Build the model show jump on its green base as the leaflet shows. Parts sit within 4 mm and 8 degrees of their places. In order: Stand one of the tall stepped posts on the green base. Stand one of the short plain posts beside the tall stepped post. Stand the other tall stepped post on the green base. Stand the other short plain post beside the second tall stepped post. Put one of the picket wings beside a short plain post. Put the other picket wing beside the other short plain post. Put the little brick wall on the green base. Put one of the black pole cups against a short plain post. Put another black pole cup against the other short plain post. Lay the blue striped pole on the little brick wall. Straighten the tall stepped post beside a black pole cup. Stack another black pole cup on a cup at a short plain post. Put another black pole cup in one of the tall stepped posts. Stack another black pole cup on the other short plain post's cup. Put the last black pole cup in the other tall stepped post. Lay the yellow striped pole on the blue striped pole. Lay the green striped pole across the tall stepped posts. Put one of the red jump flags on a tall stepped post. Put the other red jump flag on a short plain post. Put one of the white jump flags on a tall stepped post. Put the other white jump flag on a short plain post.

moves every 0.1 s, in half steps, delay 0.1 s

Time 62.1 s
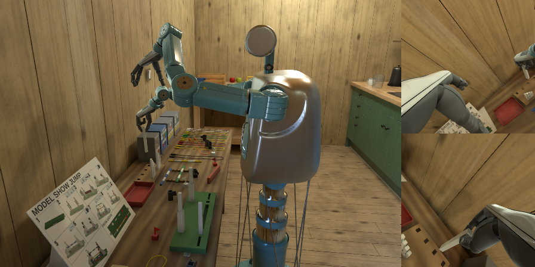C518 R425618642498600500400498492001t516536623i516559625m507545562e518582665 L447548571500600500599500487096t515512623i521394624m504394625e488548515

R570488425498468499500
R574510423498468499500
R576520422498468499500e524520518
R574524420500468500500e520518513
R574524420500470500500
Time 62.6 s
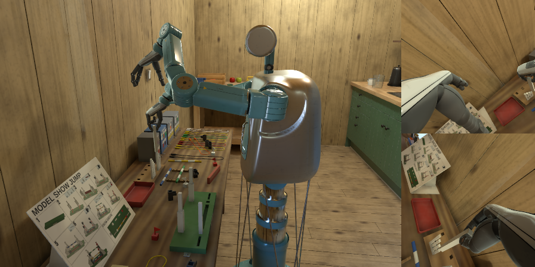C518 R443615623498600500407498463001t516536623i516559625m507545562e524585671 L447549571500600500599500487096t515512623i521394624m504394625e488548515

R574524420498470499500
R573524422498468499500
R573524422498468499500
R573522422498468499500
R574522423497468500500
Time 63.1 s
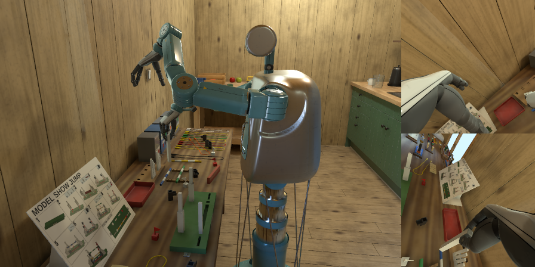C518 R462621602497600499421497439001t516536623i516559625m507545562e528591671 L447549571500600500599500487096t515512623i521394624m504394625e488548515

R574522423497468500500
R573524422500468500500t503514495
R573522422500468500500
R573522422498468499500
R573522422498468499500
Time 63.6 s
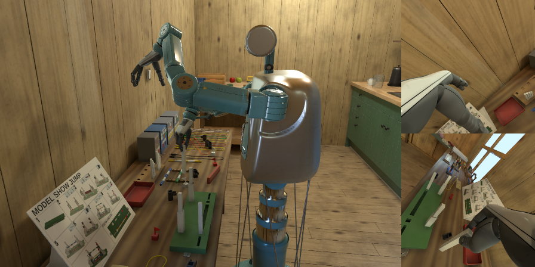C518 R482627582497600498442497418001t516536623i516559625m507545562e527597666 L447549571500600500599500487096t515512623i521394624m504394625e488548515

R573524422500468500500
R570528425499468502500
R569536427497470500500e492524457
R559548437498470499500
R547558450498474499500
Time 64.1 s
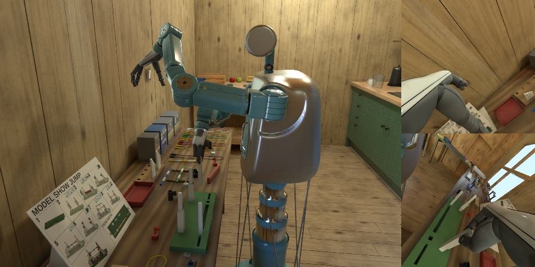C518 R501634562498600496468496405001t517536623i516559625m507545562e525604655 L447549571500600500599500487096t515512623i521394624m504394625e488548515

R529554471498482499500
R514542488500492500500
R502522497
hold
hold
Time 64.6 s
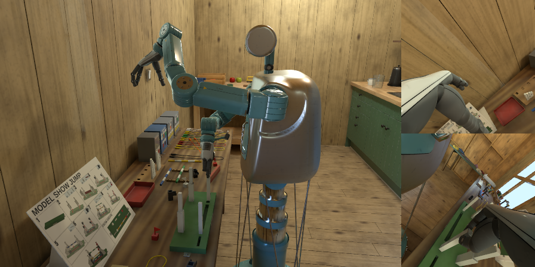C518 R508646554499600496481496402001t517536623i516559625m507545562e526609650 L447548571500600500599500487096t515512623i521394624m504394625e488548515

R500500500
R500500500499498502500
R497502500497492500500
R497506500497486500500t501514496i502485494
R497506500497490500500
